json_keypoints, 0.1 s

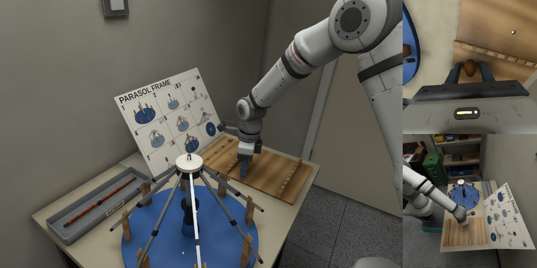R 538 -196 15, 0 -1 -100, 44 -90 1, 46. Base. Camera 208 404 537, 57 -65 -50, -75 -66 1
{"arm": {"points": [538.1, -195.4, 134.5, 523.7, -166.6, 14.3, 552.7, -225.6, 14.8]}, "base": [0.0, 0.0, 0.000]}

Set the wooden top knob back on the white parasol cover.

{"arm": {"points": [538.3, -195.4, 135.1, 531.4, -181.9, 15.0, 545.4, -210.4, 15.3]}, "base": [0.1, 0.0, 0.000]}
